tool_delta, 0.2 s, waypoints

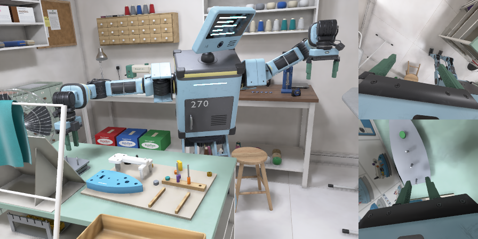R -494 457 1109, -1 100 0, 37 0 93, 37. L 639 234 1254, 0 100 0, -100 0 -7, 110. Base. Camera 1460, -2 31 95, 100 5 0

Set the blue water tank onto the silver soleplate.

R433494499500500499540 L500500499500500500500 B500500500
